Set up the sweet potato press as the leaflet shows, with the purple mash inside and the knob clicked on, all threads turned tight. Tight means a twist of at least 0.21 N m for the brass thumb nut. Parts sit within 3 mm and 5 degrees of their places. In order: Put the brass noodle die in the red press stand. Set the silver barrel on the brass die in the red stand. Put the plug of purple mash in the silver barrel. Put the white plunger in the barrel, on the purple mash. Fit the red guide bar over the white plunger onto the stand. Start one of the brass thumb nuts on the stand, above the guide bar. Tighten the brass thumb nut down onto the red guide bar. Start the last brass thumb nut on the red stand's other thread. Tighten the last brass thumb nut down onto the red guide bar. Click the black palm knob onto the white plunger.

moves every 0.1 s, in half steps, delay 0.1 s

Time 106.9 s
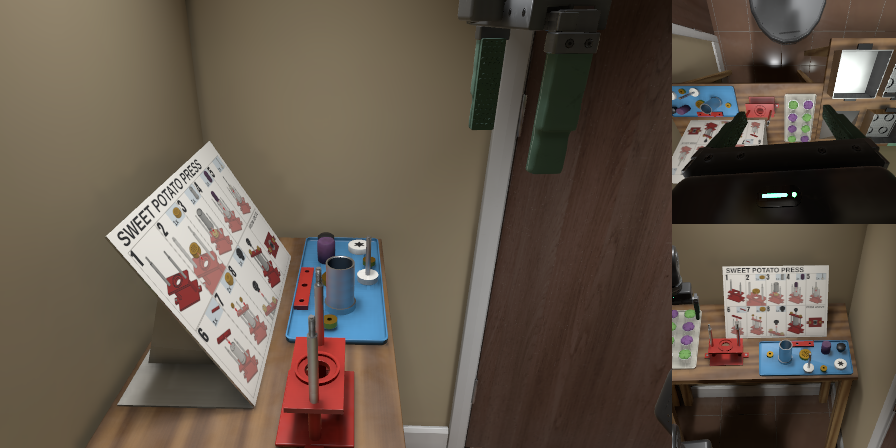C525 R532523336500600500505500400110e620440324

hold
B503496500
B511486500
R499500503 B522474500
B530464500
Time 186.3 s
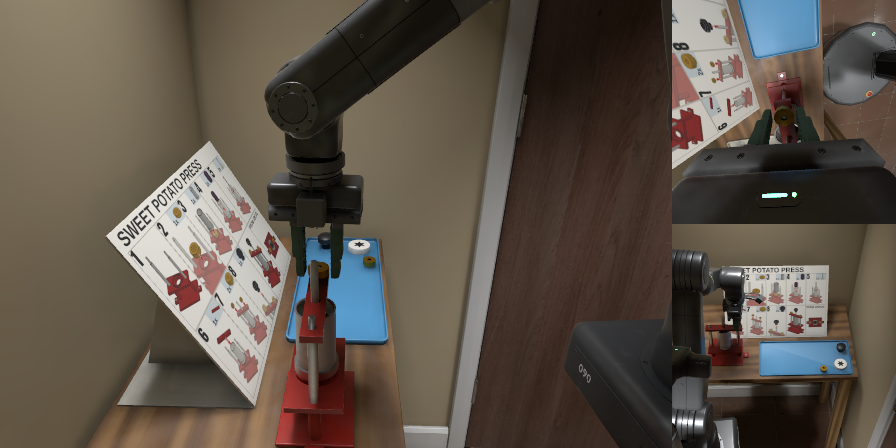C525 R493578379501600500600499498034e554454353

R502498499501388502500
R502498499501402502500
R502498499500432500494
R502498499500468500500
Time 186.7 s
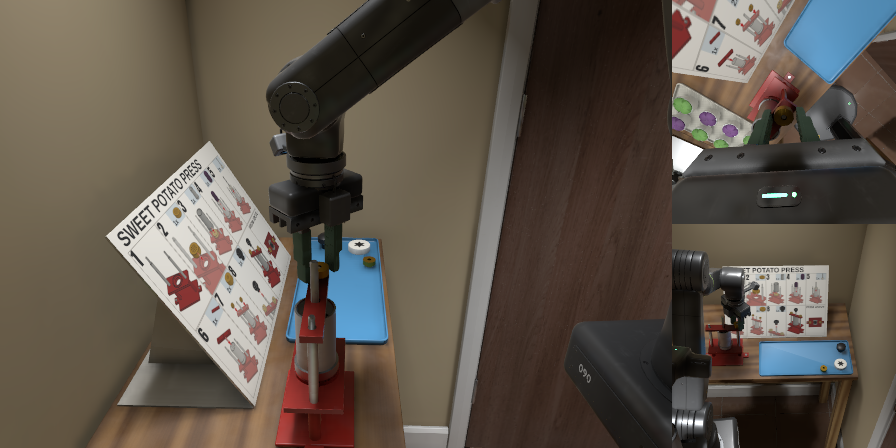C525 R493578379500600500573500568034e554454353

hold
hold
R502498499500500500494
hold
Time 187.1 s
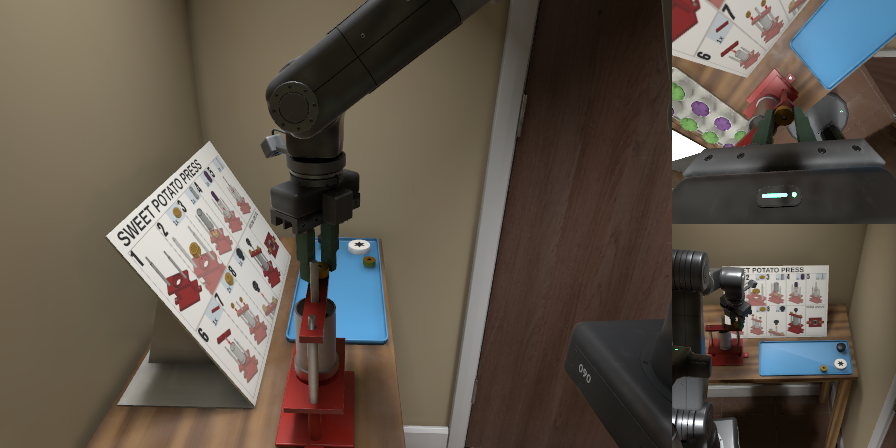C525 R493578379500600500567500574025e554454353

R502498499500500500494
hold
R502498499500518500500
R502498499500550500500
R502498499500582500500
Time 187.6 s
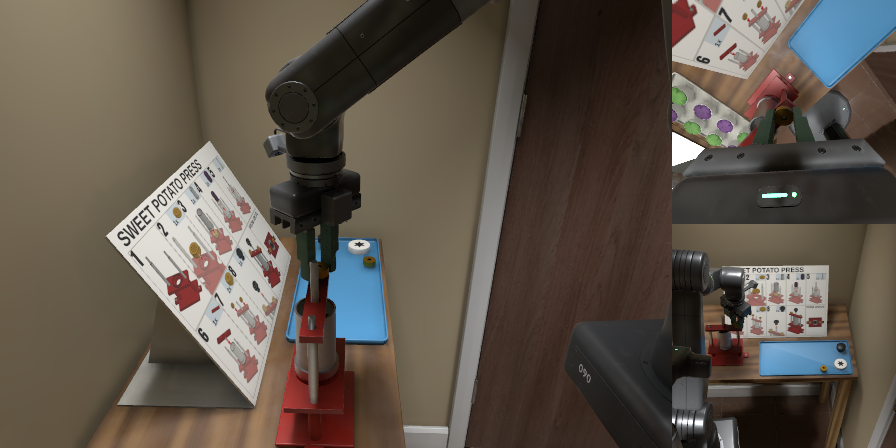C525 R493578379500600500574500567025e554454354

R502498499500606500500
R502498499500618500500
R504498501500620500500
R504498501500622500500
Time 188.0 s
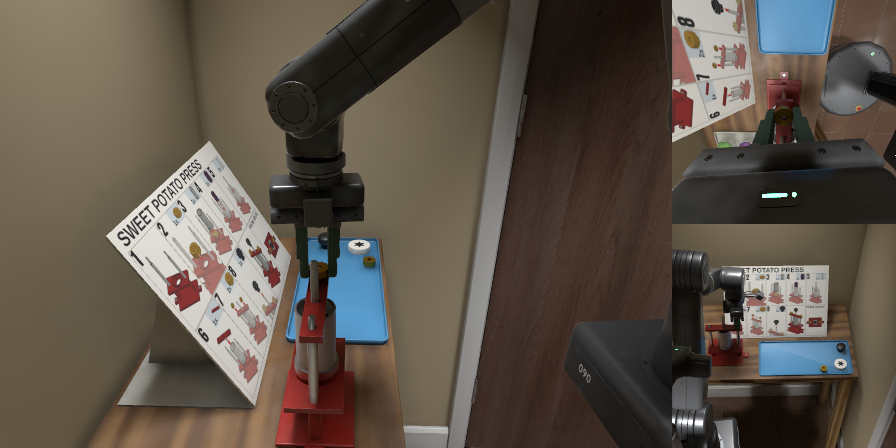C525 R493578379500600500600500496025e554454354

R504498501500622500500
R504498499500622500500
R504498499500622500500
R504498499500622500500
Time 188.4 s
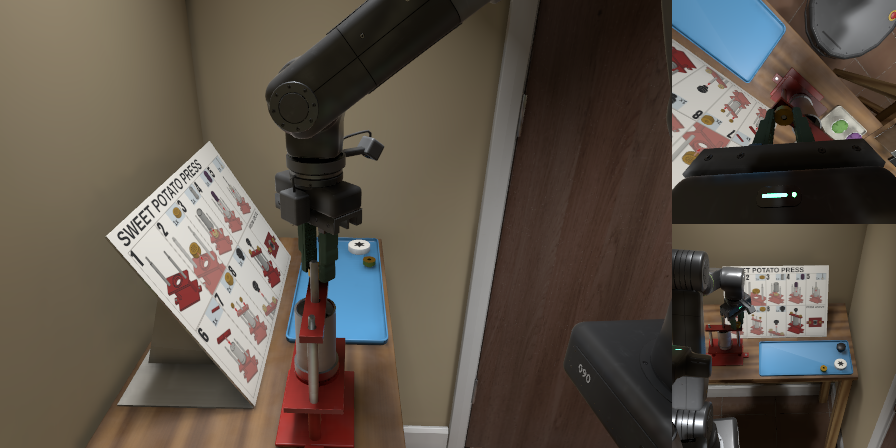C525 R493578379500600500560500420025e554454353

R504498499500620500500
R504498499500620500500
R504498499500622500500
R504498499500622500500
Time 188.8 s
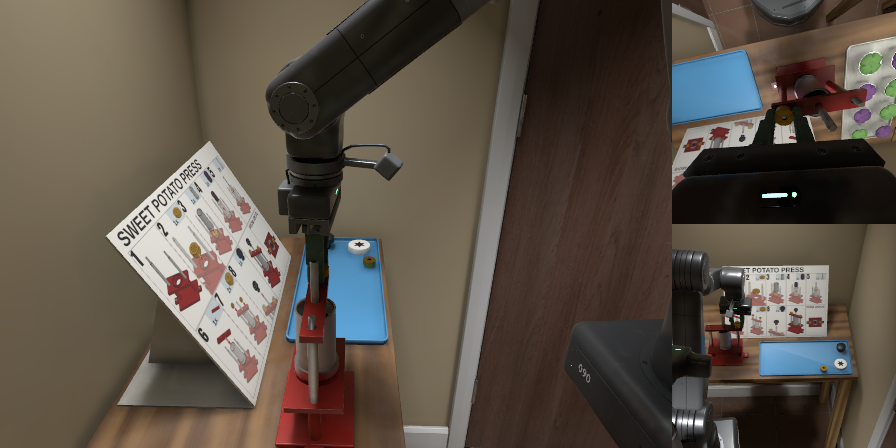C525 R493578379500600500475500403025e554454354

R504498499500622500500
R504498499500622500500
R504498499500622500500
R504498499500622500500
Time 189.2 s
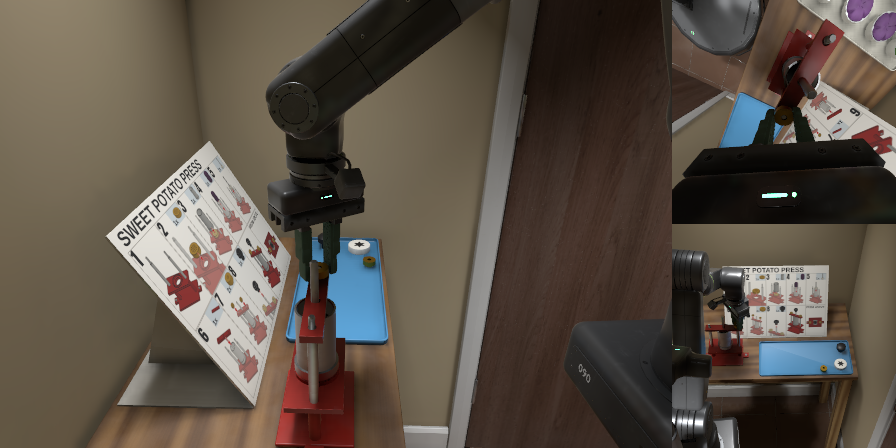C525 R493578379500600500409500458025e554454354

R504498499500620500500
R504498499500620500500
R504498499500622500500
R504498499500622500500
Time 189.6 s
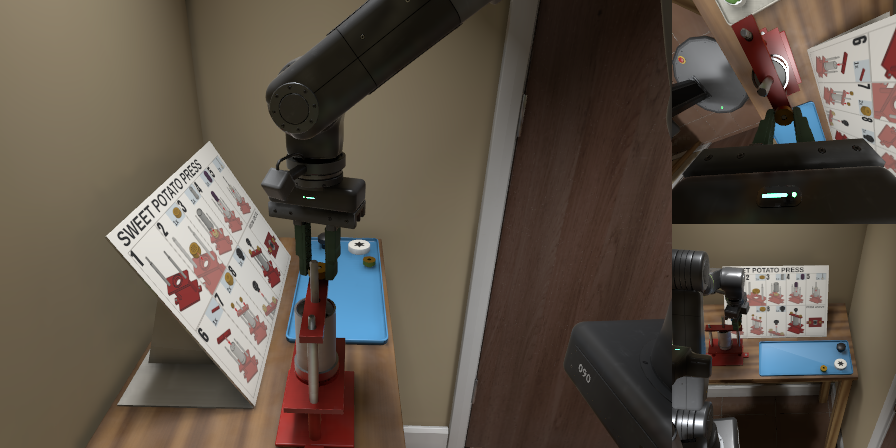C525 R493578379500600500410500544025e554454354

R504498499500622500500
R504498499500614500500
R504498499500598500500
R502498499500568500500
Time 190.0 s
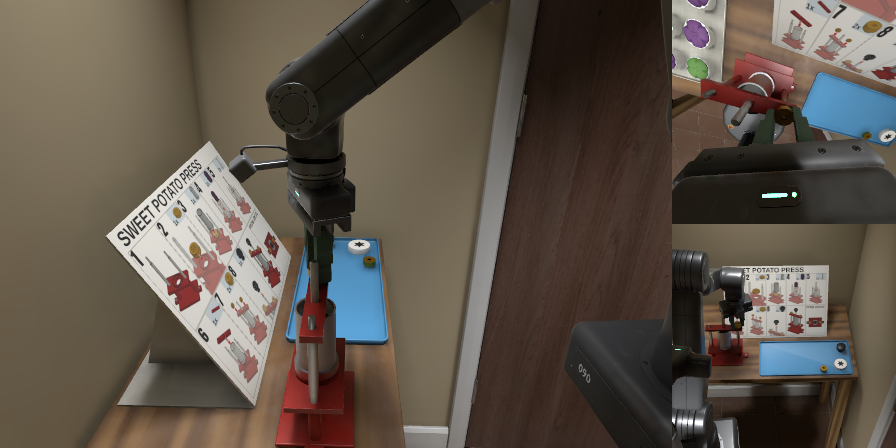C525 R493578379500600500474500597025e554454354

R502498499500532500500
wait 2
R502498499500500500510
R502498499500500500509
hold
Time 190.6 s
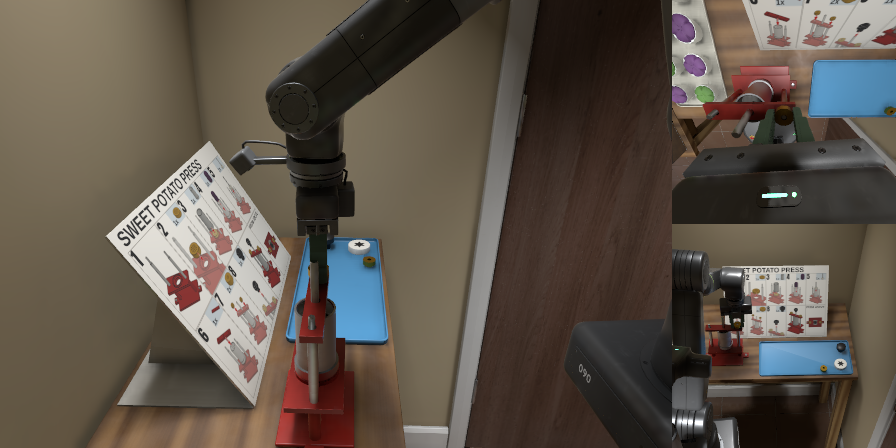C525 R493578379500600500496500600025e554454354

hold
R502498499500494500500
R504500499500466500500
R504500499500434500500
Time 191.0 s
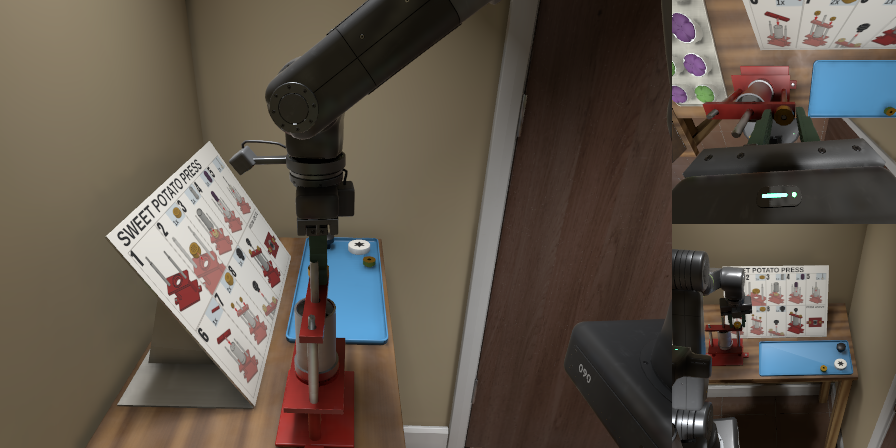C525 R493578379500600500494500600034e554454354

R502498499500406500500
R502498499500388500500
R502498499500380500500
R502498499500378500500
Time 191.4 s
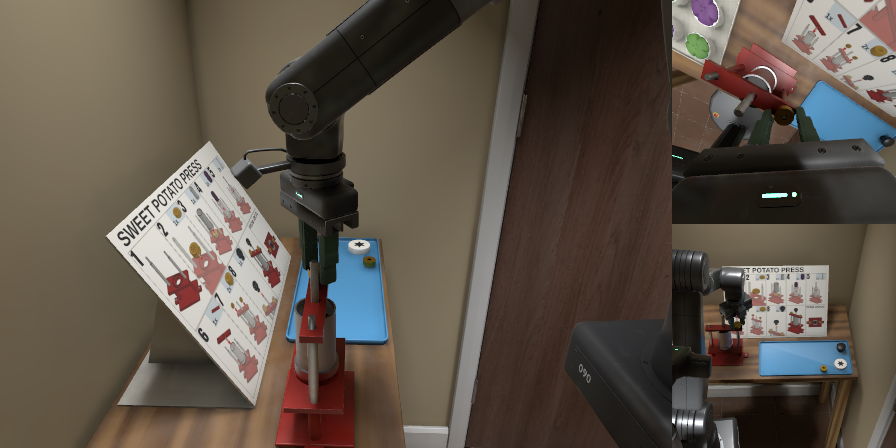C525 R493578379500600500436500577034e554454353

R502498499498378501500
R502498499498380501500
R502498499500380500500
R502498499500378500500
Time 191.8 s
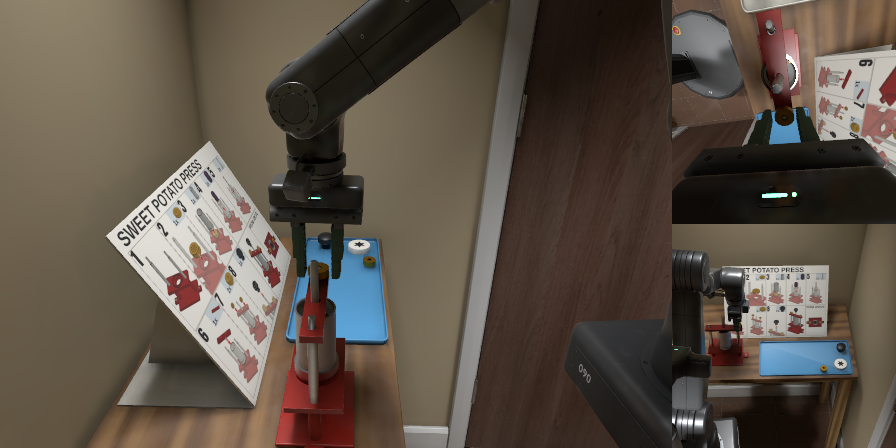C525 R493578379500600500400500499034e554454354

R502500499500378500500
R502500499500378500500
R502498499500378500500
R502498499500380500500
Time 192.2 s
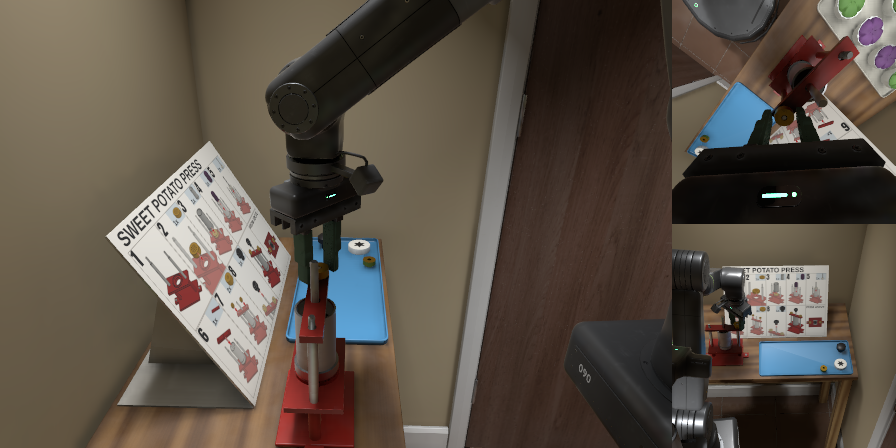C525 R493578379500600500438500422034e554454354

R502498499500380500500
R504498499500378500500
R504498499500378500500
R502498499500378500500
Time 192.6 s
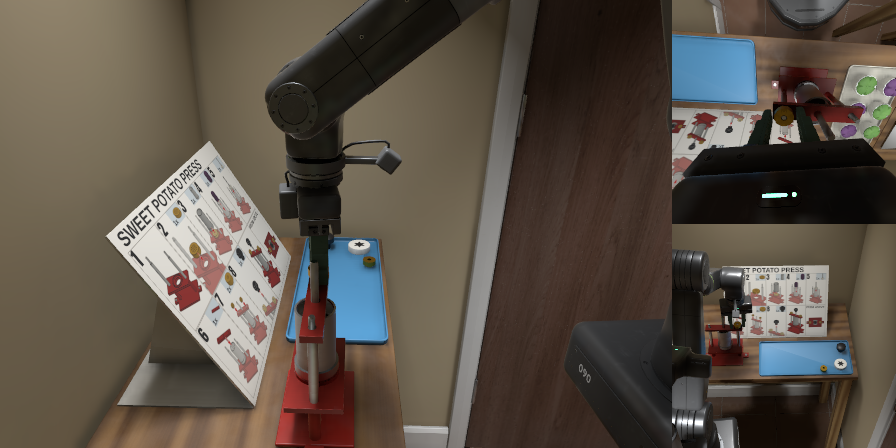C525 R493578379500600500522500402034e554454354

R502500499500378500500
R502500499500380500500
R502498499500380500500
R502498499500378500500
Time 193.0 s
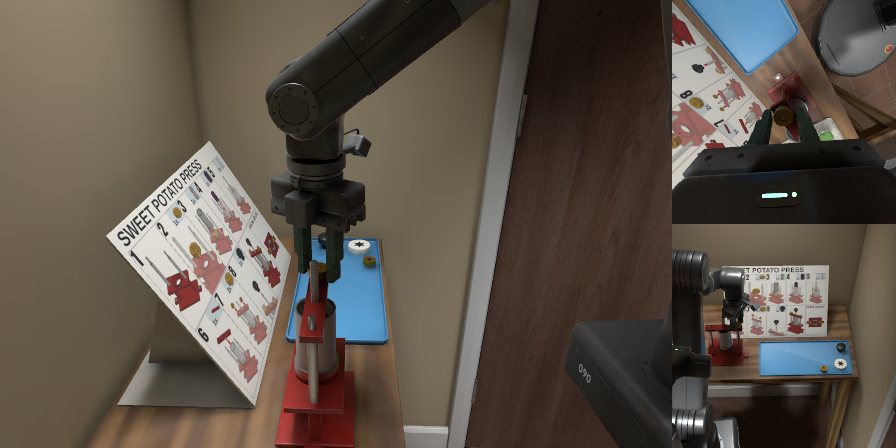C525 R493578379500600500589500455034e554454353

R502498499498378501500
R502498499498382501500
R502498499501394502500
R502498499501414502494
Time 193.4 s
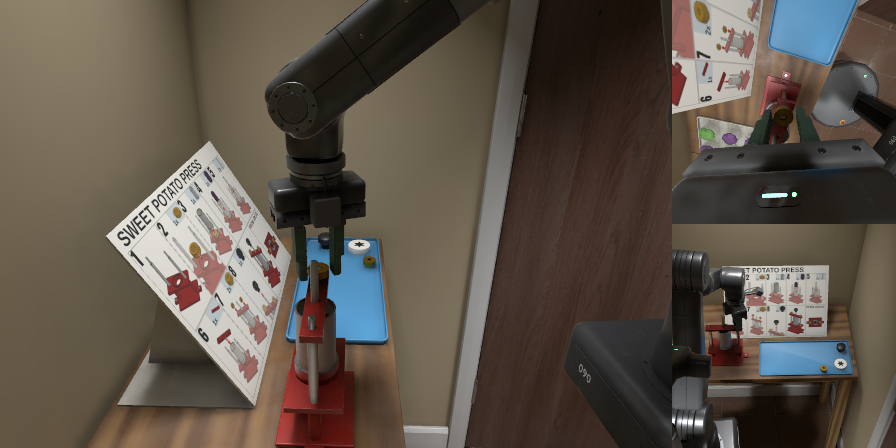C525 R493578379500600500591500541034e554454354

R502498499500450500500
R502500499500482500500
R502500499
R504498499500500500494
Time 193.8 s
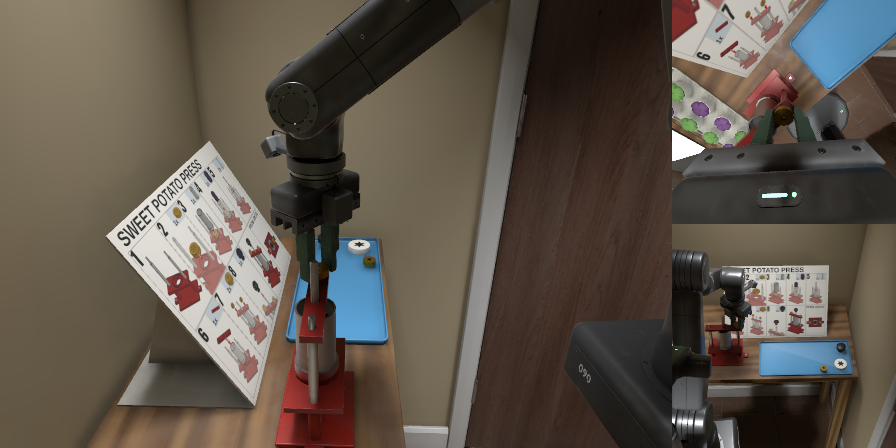C525 R493578379500600500567500574028e554454354

hold
R502498499500500500494
hold
R502498499500506500500
R502498499500534500500
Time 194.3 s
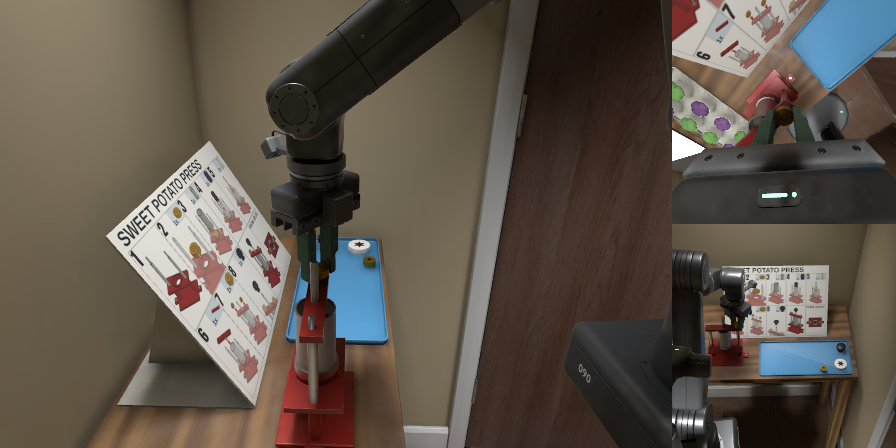C525 R493578379500600500567500574025e554454354

R502498499500566500500
R502498499500596500500
R502498499500612500500
R504498499500620500500
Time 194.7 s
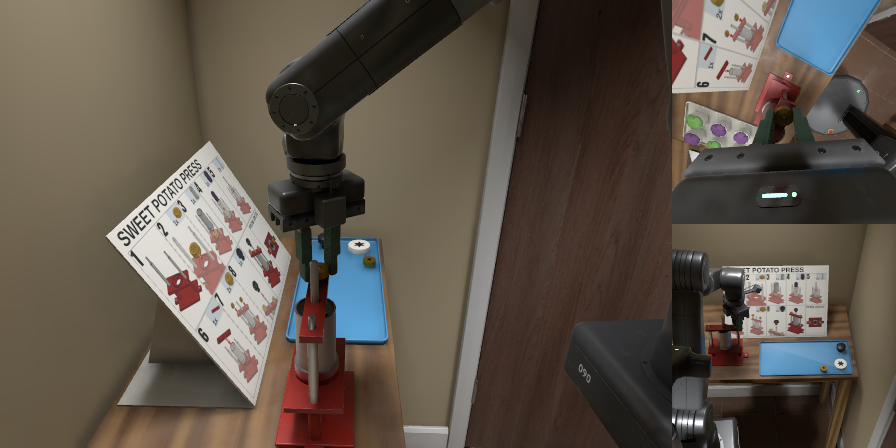C525 R493578379500600500592500539025e554454354

R504498501500622500500
R504498501500622500500
R504498501500622500500
R504498499500622500500
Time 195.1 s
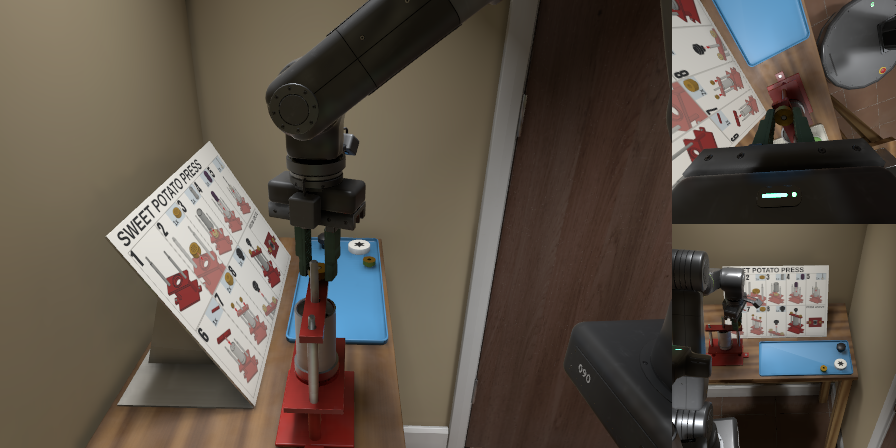C525 R493578379500600500588500453025e554454354

R504498499500620500500
R504498499500620500500
R504498499500622500500
R504498499500622500500
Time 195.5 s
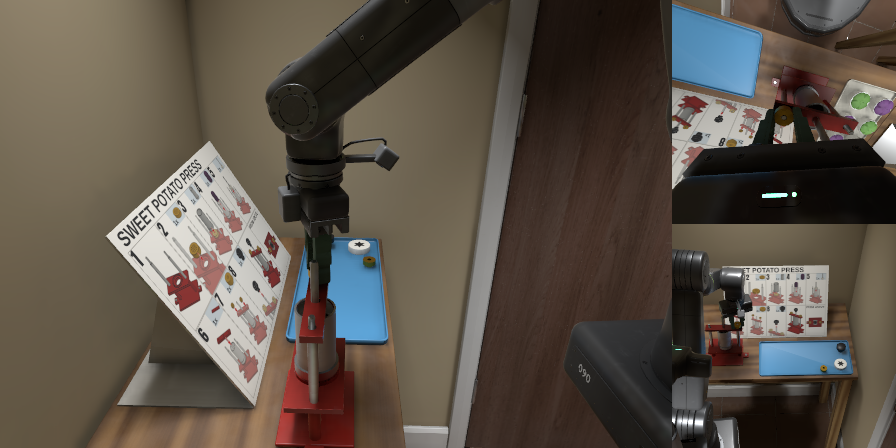C525 R493578379500600500520500402025e554454354

R504498499500622500500
R504498499500622500500
R504498499500622500500
R504498499500622500500
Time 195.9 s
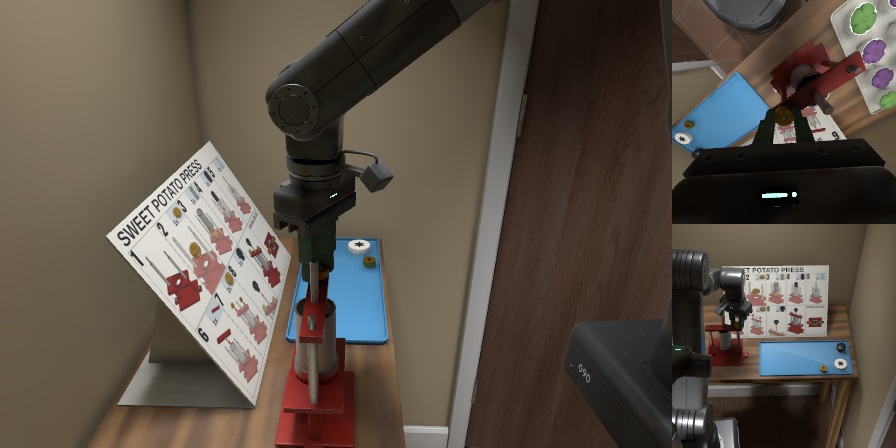C525 R493578379500600500436500423025e554454354

R504498499500622500500
R504498499500620500500
R504498499500620500500
R504498499500622500500
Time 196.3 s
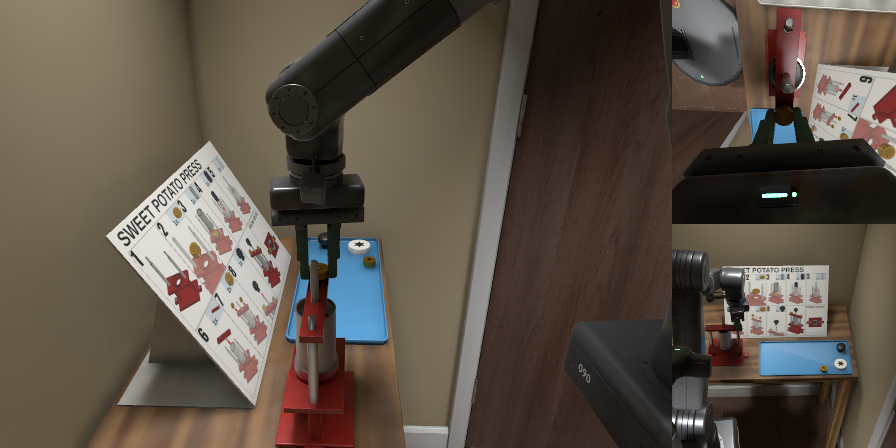C525 R493578379500600500400500501025e554454354

R504498499500622500500
R504498499500622500500
R504498499500620500500
R504498499500606500500
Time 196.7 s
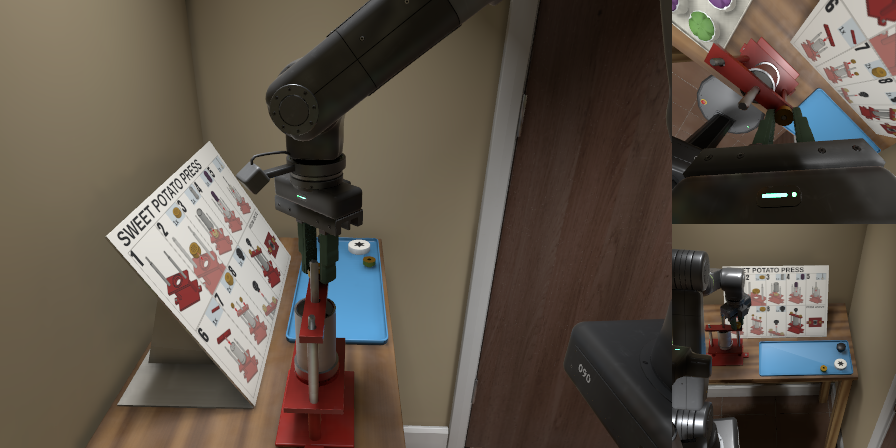C525 R493578379500600500438500579025e554454354

R504498499500586500500
R502498499500550500500
R502498499500518500500
hold
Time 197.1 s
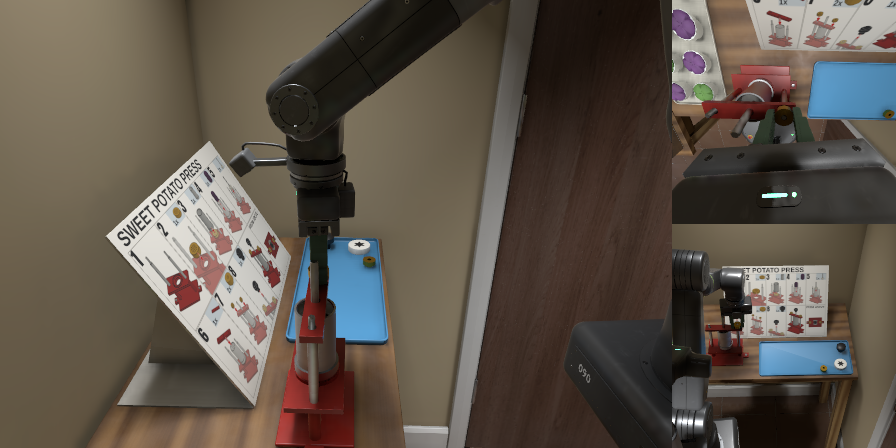C525 R493578379500600500495500600025e554454354

hold
R502498499500500500510
R502498499500500500509
hold
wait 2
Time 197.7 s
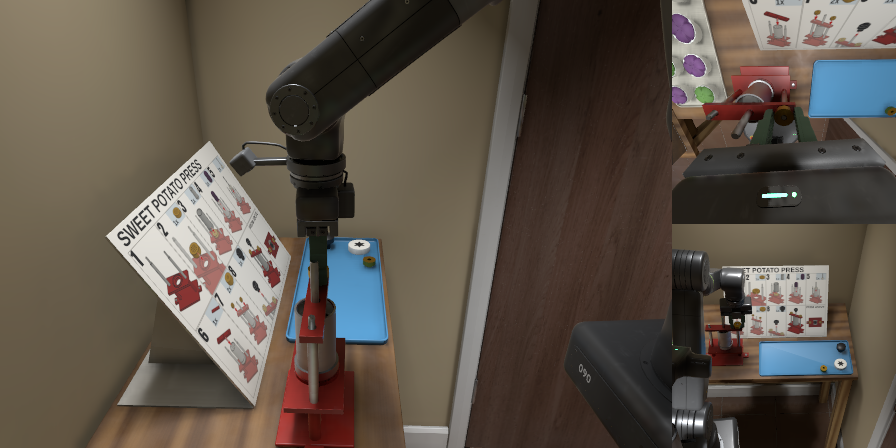C525 R493578379500600500496500600035e554454354

hold
R504498499500486500500
R504498499500462500500
R502498499500432500500
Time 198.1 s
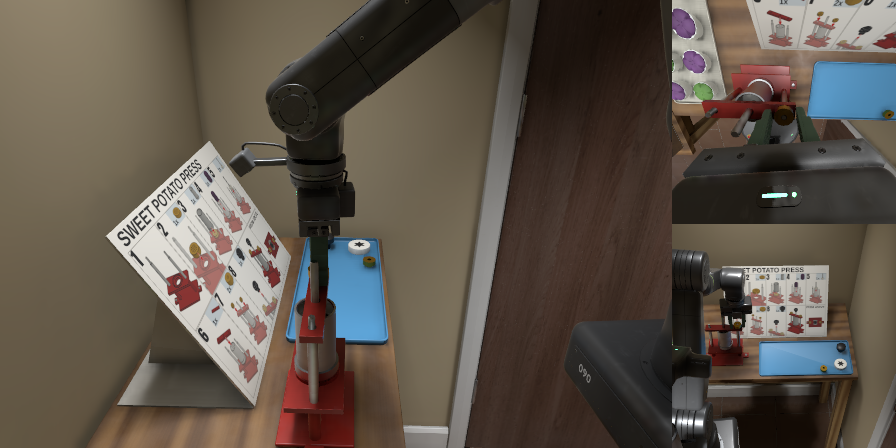C525 R493578379500600500489500599034e554454354

R502498499500404500500
R502498499500390500500
R502498499500386500500
R502500499500384500500
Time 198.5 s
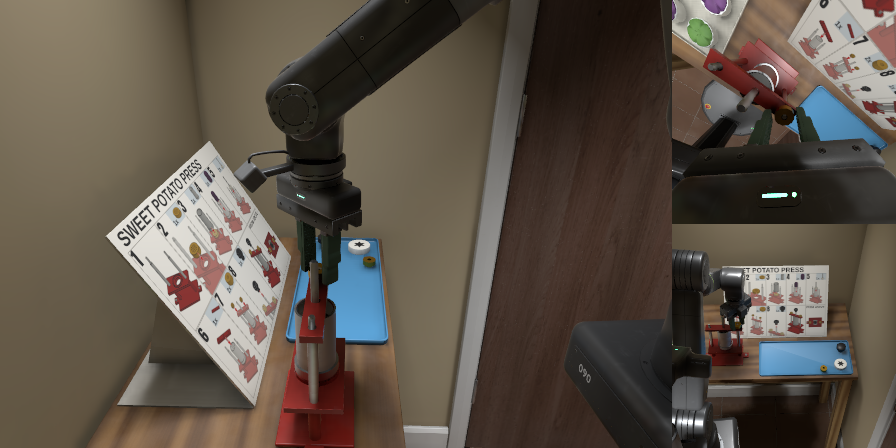C525 R493578379500600500427500569034e554454354

R502500499500384500500
R502498499498384501500
R502498499498384501500
R502498499500384500500
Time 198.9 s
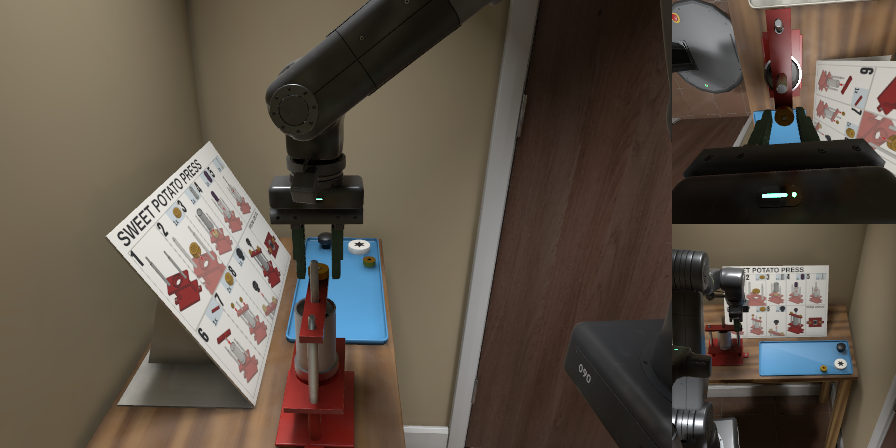C525 R493578379500600500400500490034e554454354

R502498499500384500500
R502498499500384500500
R502500499500384500500
R504500499500384500500
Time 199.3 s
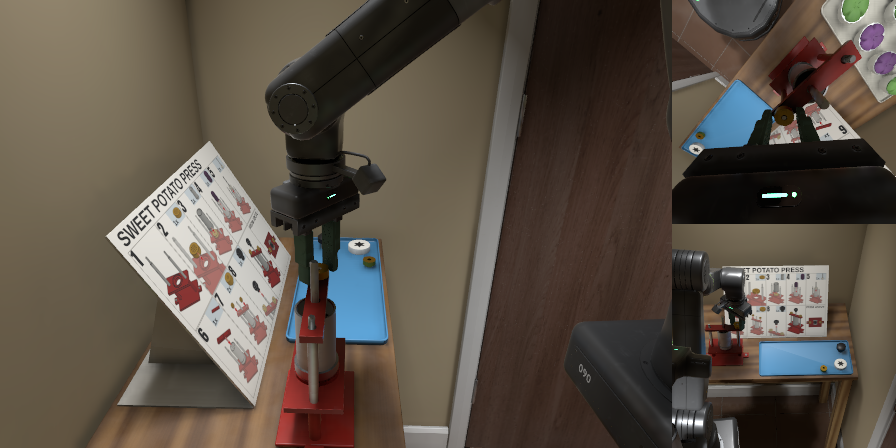C525 R493578379500600500442500419034e554454354

R504498499500384500500
R502498499500386500500
R502498499500386500500
R502498499500384500500
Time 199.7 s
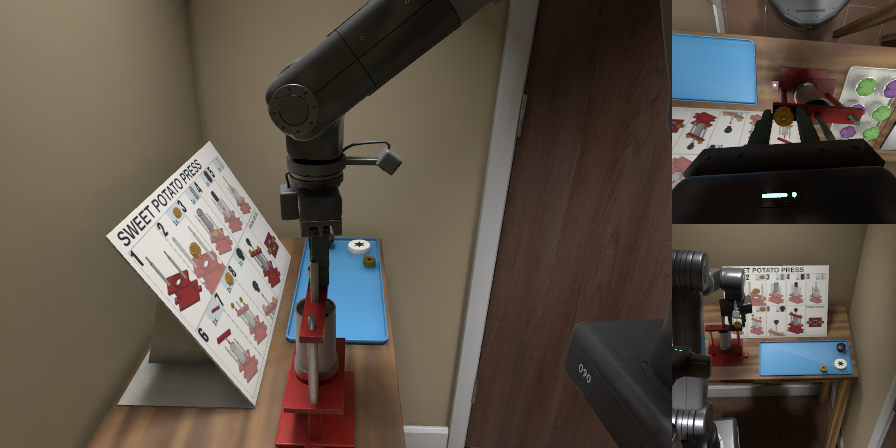C525 R493578379500600500522500402034e554454354

R502498499500384500500
R502498499500384500500
R502498499500384500500
R502498499500396500500
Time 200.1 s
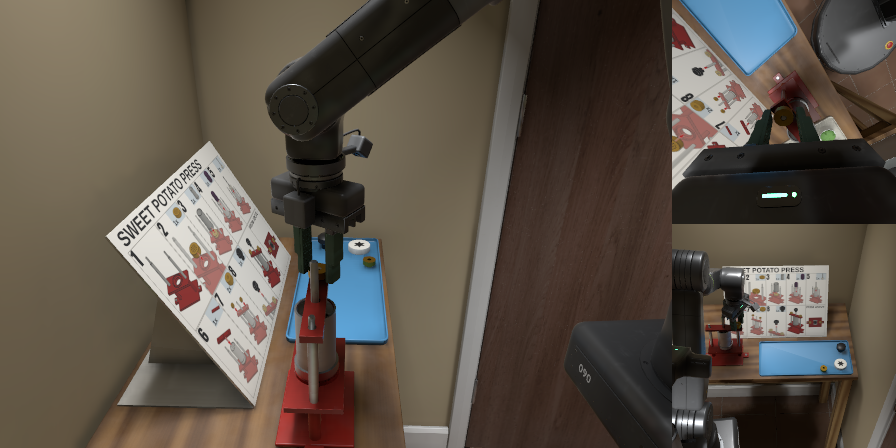C525 R493578379501600500588500452034e554454354

R502500499498416501500
R502500499498444501494
R502498499501474502500
hold
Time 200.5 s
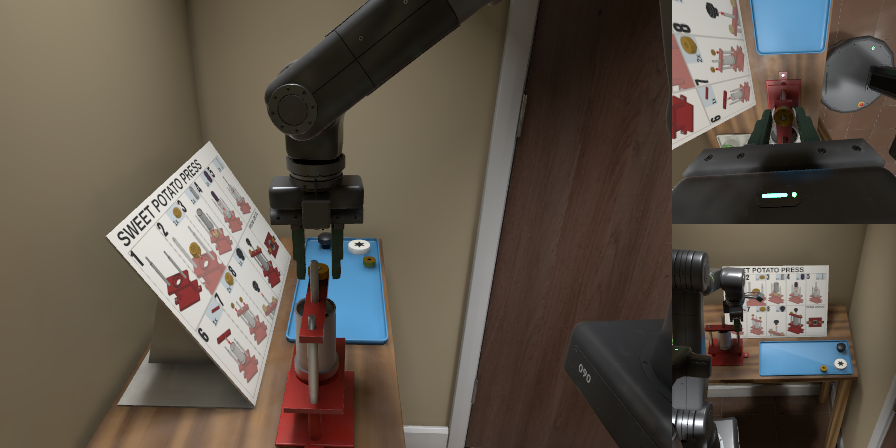C525 R493578379500600500600500504033e553455354

R502498499500500500494
hold
R504500501500502500494
hold
hold
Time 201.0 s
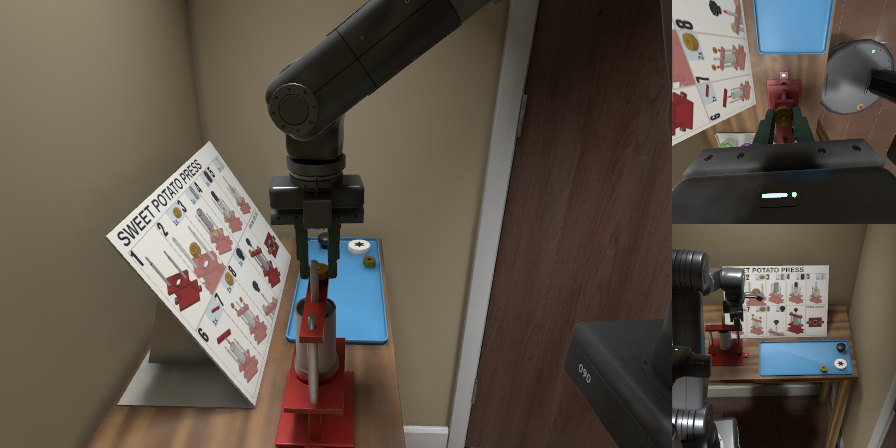C525 R493578379500600500600500504025e554454354

R504500499500514500500
R504500499500540500500
R504500499500572500500
R504500499500600500500
R504500501500616500500
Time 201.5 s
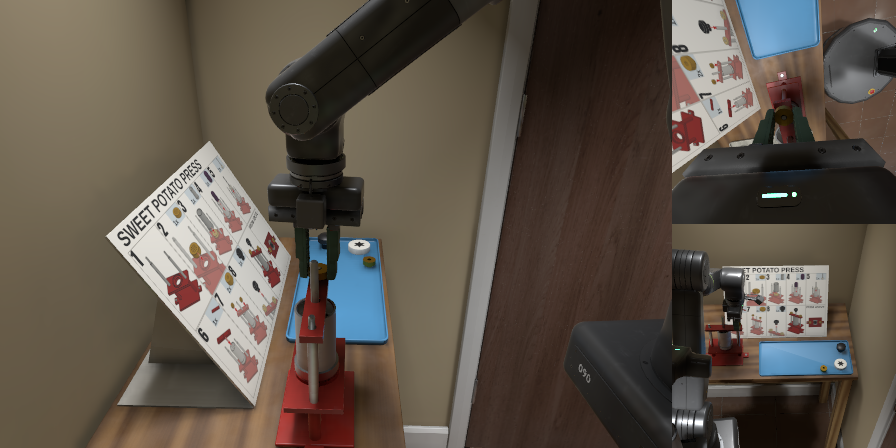C525 R493578379500600500597500477025e554454354

R504500501500622500500
R504500501500622500500
R504500499500622500500
R504500499500624500500
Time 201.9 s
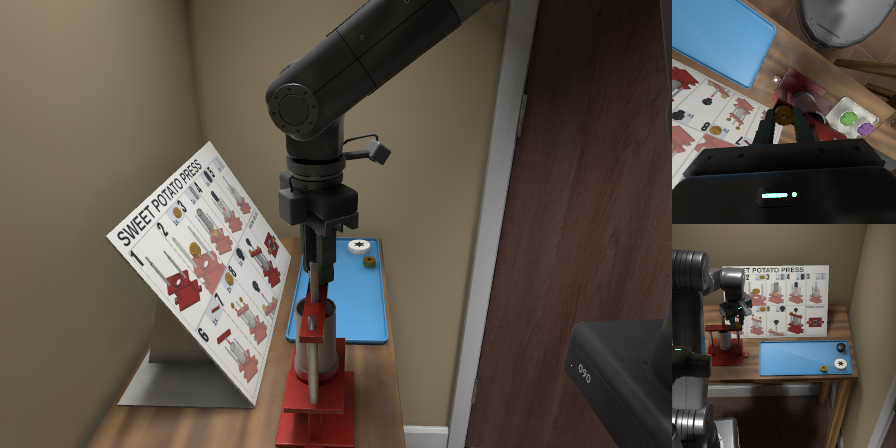C525 R493578379500600500546500411025e554454354

R504500499500624500500
R504500499500622500500
R504500499500622500500
R504500499500622500500
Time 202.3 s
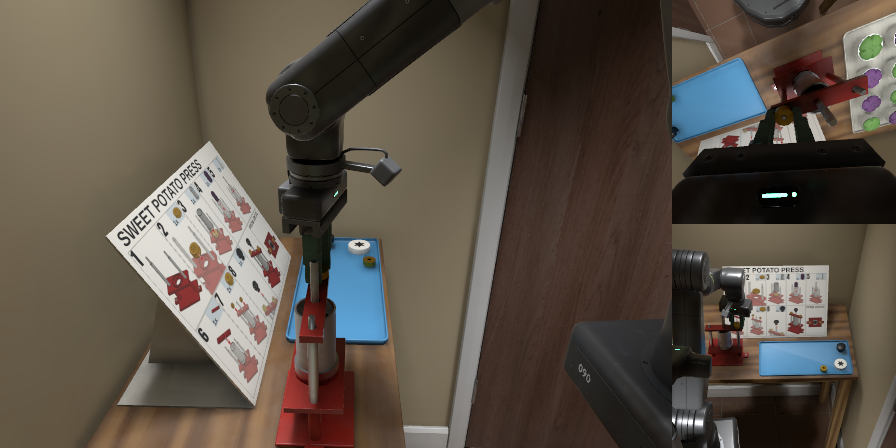C525 R493578379500600500460500408025e554454354

R504500499500624500500
R504500499500624500500
R504500499500624500500
R504500499500612500500
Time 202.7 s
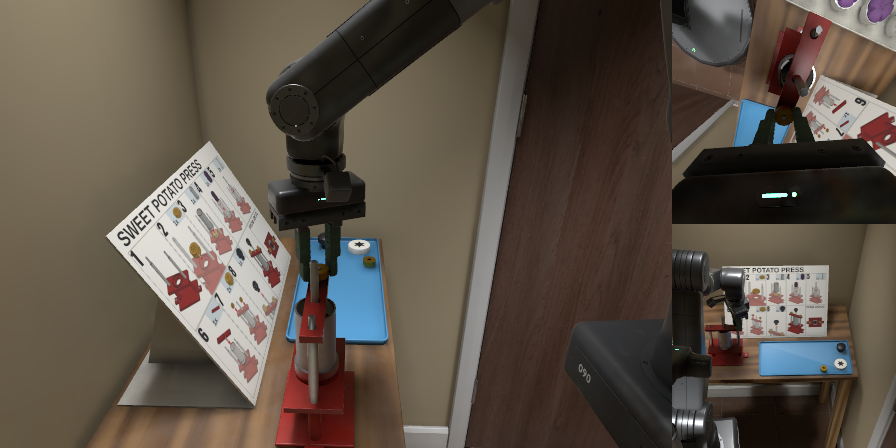C525 R493578379500600500404500473025e554454354

R504500499500590500500
R504498501500560500494
R504498501500530500500
R504498499500510500494
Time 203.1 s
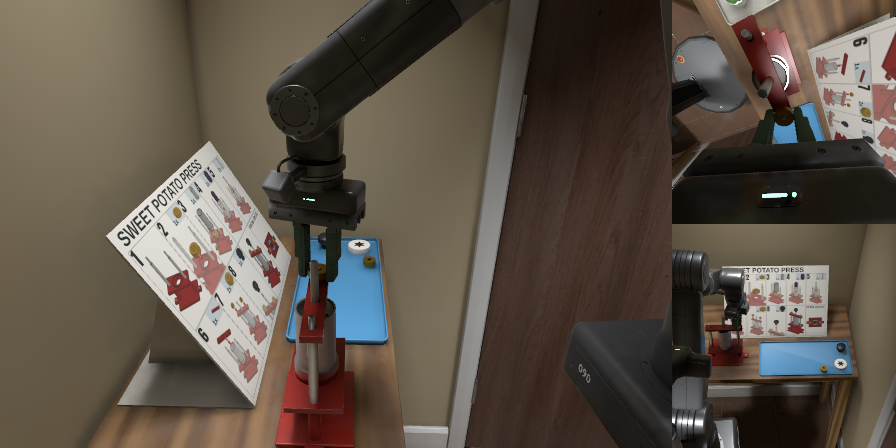C525 R493578379500600500407500536027e554454353

hold
hold
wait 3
R504498499499500498510
R504498499499500498507
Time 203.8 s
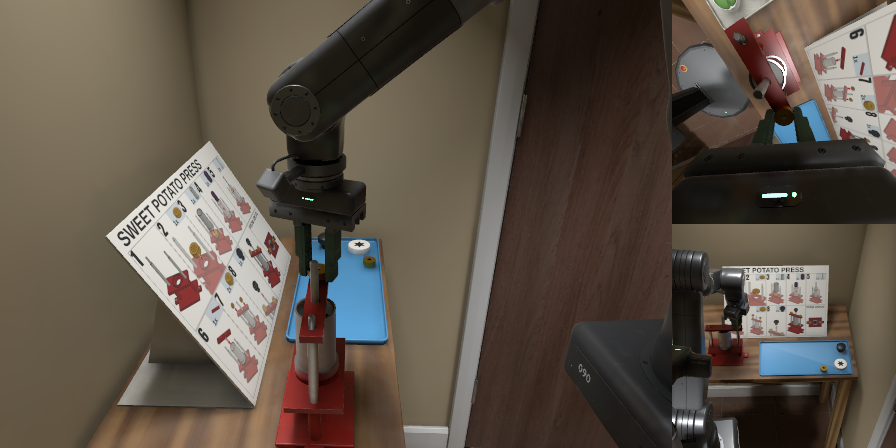C525 R493578379500600500409500541027e554454354

R504498499500498500500
hold
hold
hold
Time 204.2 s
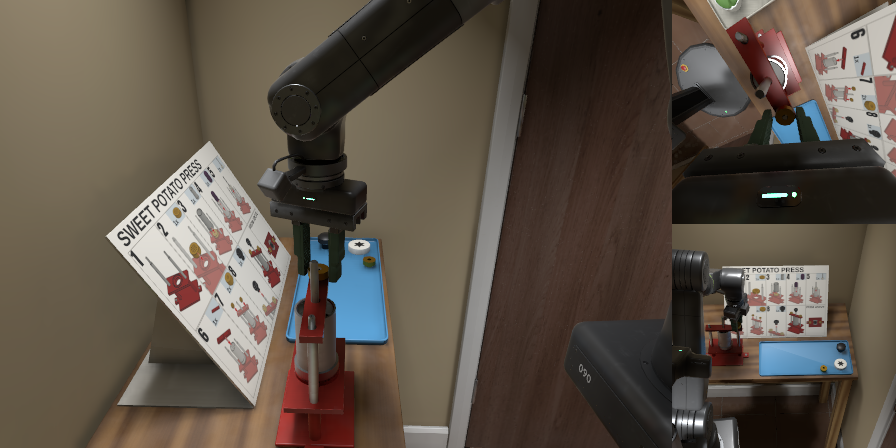C525 R493578379500600500409500540034e554454354

hold
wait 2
R504478505500496500500
R506460517500490500500
R514466540500474500500
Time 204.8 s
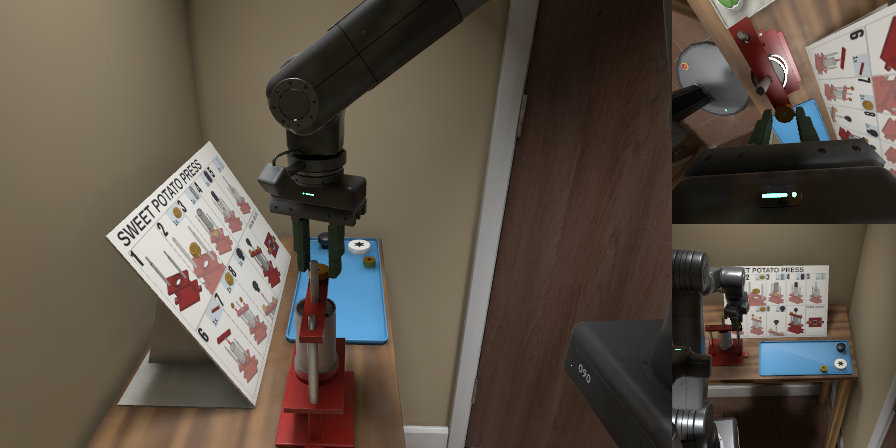C525 R493576380500600500408500538034e555454354

R522490564500456500508
R526518582500444500500
R526538590500440500500
R528548594500438500500
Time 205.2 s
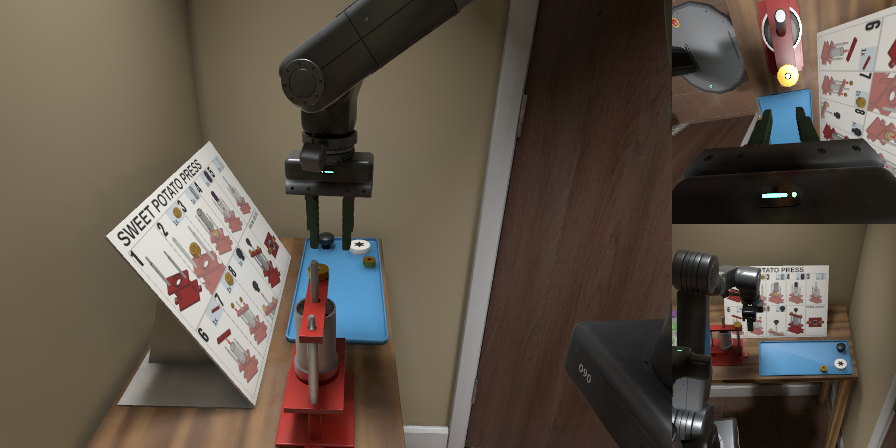C525 R498576394500600500400500506034e557453359

R530550593500436500500
R530550593503436501500
R529550592503436501500
R529550592502436499500
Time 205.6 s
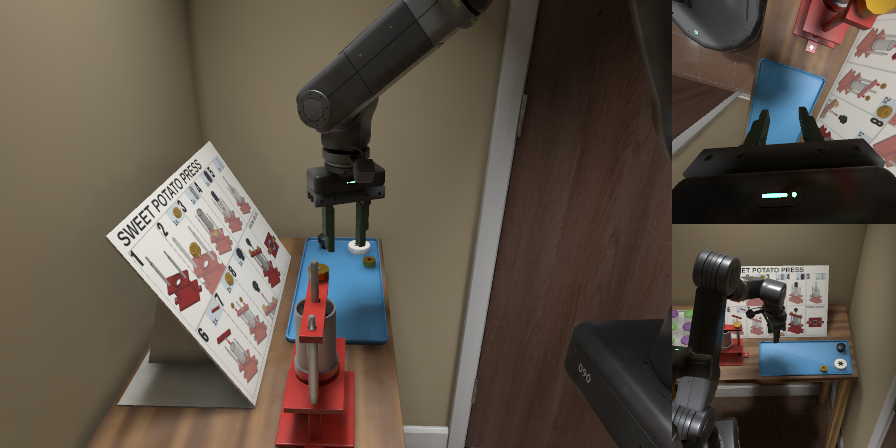C525 R503587415500600500408500461042e551459372

R529550592500436500500
R529550592500436500500
R529548592502436499500
R529548592502436499500
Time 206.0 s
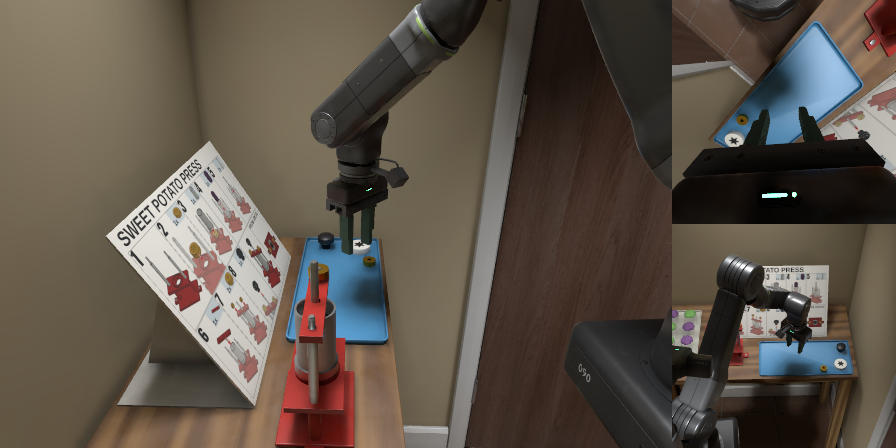C525 R509598435500600499436499424042e548468386

R528548590501438502500
R526550590501438502500
R526548584502442499500
R521544561502456499500
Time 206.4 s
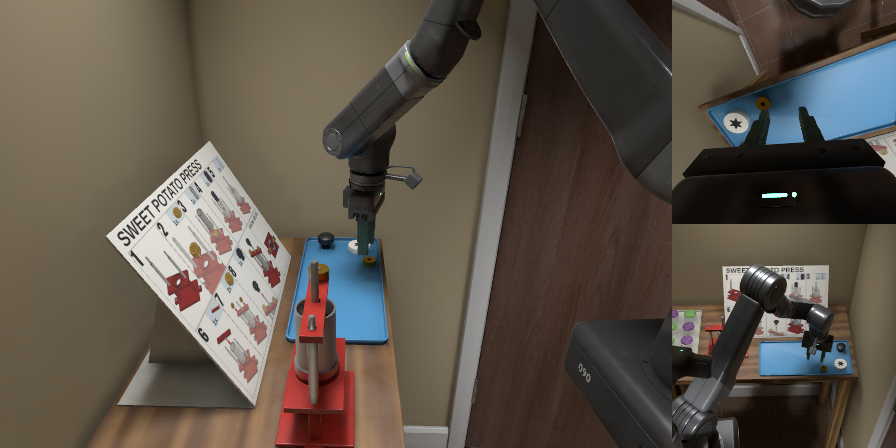C525 R515609454500600499476499403042e546478401

R512536534503474501500
R505520513
R503506503500498500500
hold
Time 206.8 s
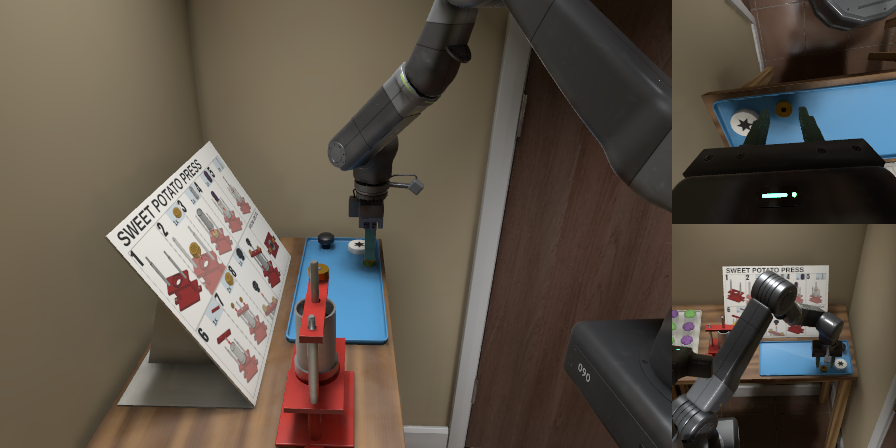C525 R517615461500600500492500400042e545486408

hold
R499512498
R499526498
R499530498
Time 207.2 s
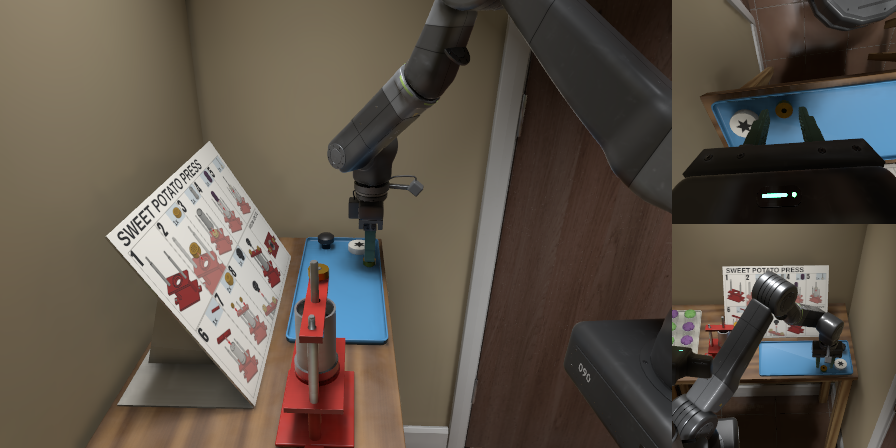C525 R516617461500600500492500400042e545486409

R501524497
R501514497
hold
hold
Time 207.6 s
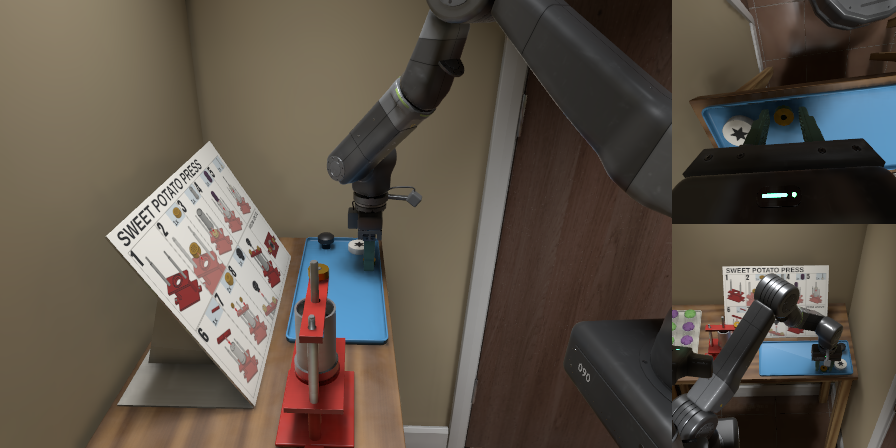C525 R516622461500600499492499400042e543490411

R502498499500500500494
hold
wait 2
R501498497503500501494
hold
